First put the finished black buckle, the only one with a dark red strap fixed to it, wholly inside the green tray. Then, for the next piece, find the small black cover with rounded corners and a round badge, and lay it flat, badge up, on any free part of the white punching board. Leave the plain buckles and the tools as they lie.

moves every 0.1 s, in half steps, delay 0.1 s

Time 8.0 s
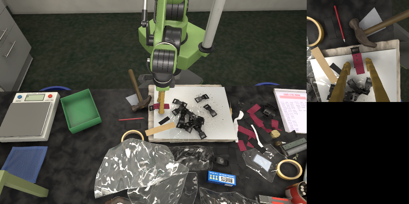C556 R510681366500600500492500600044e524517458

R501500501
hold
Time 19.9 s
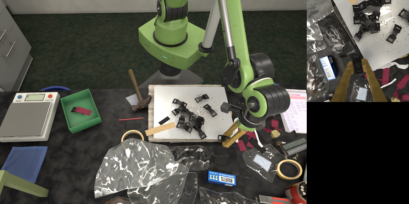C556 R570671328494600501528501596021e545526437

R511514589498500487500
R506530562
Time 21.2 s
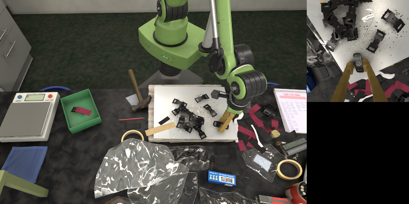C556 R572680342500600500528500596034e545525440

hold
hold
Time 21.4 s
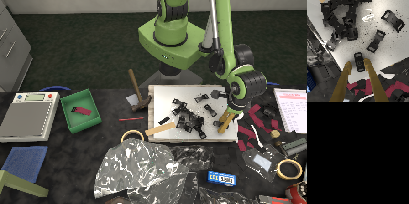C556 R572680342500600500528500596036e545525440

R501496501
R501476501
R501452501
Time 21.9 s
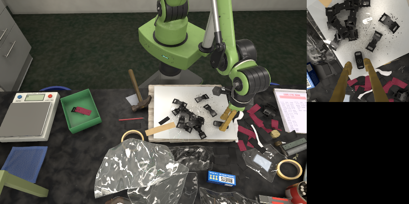C556 R571671342500600500528500596036e543522446

R501420501
R501434501
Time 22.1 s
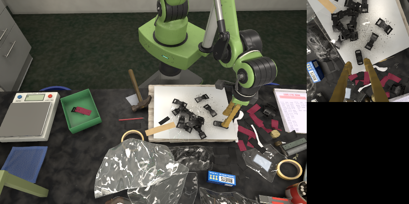C556 R571663342500600500528500596036e541519452

R501462501
R503486503
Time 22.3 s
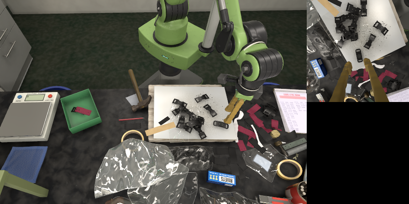C556 R571658342500600500528500596036e540518455

hold
hold
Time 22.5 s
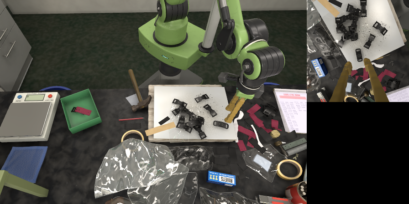C556 R572658342500600500528500596036e540518455

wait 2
R501500501
hold
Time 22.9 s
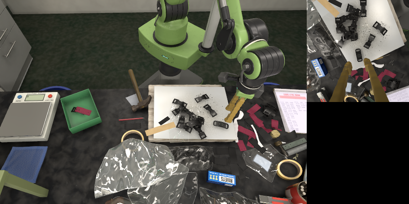C556 R572658342500600500528500596036e540518455

R501500501
hold
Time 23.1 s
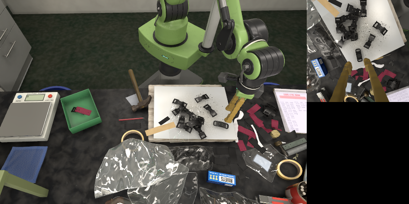C556 R572658342500600500528500596036e540518455

hold
hold
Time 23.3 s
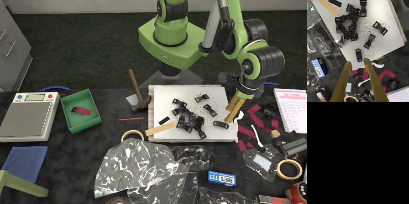C556 R572658342500600500528500596036e540518455

hold
hold
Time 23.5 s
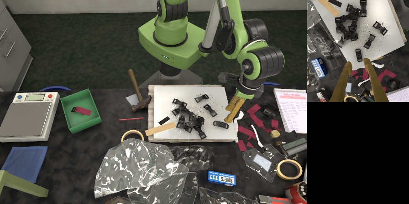C556 R572658342500600500528500596036e540518455

hold
hold
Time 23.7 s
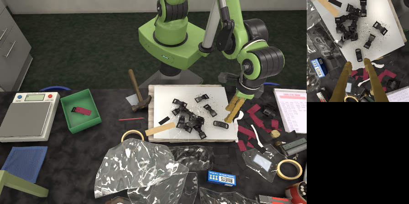C556 R572658342500600500528500596036e540518455

done
